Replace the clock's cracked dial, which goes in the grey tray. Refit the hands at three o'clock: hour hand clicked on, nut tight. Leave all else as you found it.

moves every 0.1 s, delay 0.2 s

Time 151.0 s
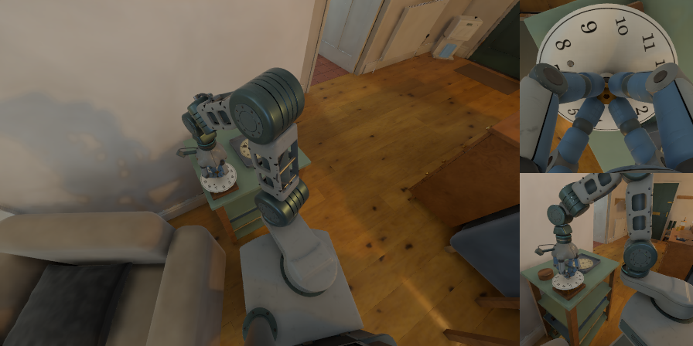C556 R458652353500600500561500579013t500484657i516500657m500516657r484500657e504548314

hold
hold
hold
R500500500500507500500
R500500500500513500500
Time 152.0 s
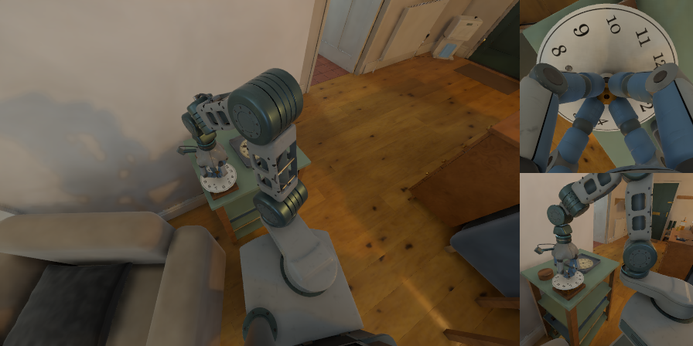C556 R458652353500600500566500575013t500485657i516500657m500517657r484500657e503548313

R500500500500500500500
hold
Rt500505498i492500496m500492496r509500496
Rt500501499i498500499m500498499r503500499
Rt500499500i501500500m500501500r499500500
Rt500497500i503500500m500503500r496500500
R500498500t500495500i505500500m500505500r494500500
R500492500t500490500i510500500m500510500r490500500
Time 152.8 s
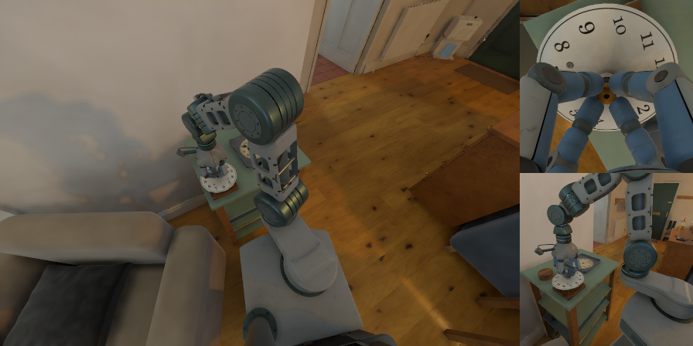C556 R458652353500600500558500581016t500483657i517500657m500518657r483500658e503548314

R500484500t500493500i507500500m500508500r493500500
R500472500t500484500i516500500m500517500r484500500
R502461501t500486500i515500500r486500500
R505453502
R509449504500500500500t500495500m500505500
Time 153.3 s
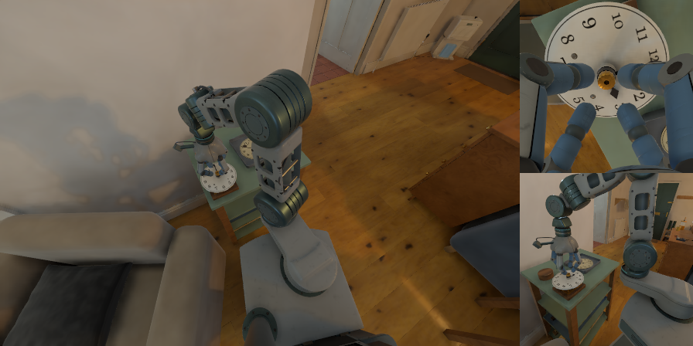C556 R458643352500600500559500581044t500469657i530500657m500532657r469500658e506547311

R517450507
R525456510
R531468513
R532480514
R527491512
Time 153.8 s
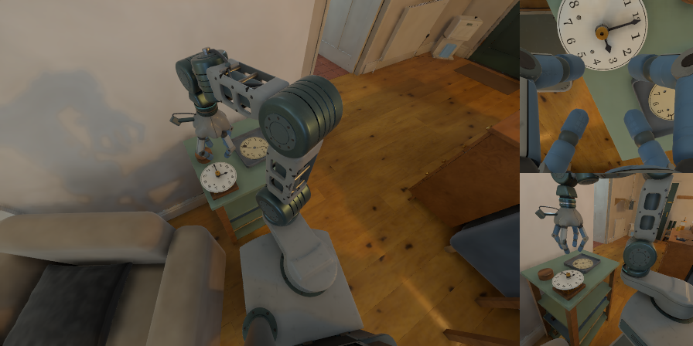C556 R466619356499600500559500581059t500461657i539500657m500539657r461500658e516546305

R518497508
R509499503
hold
R500500500
hold
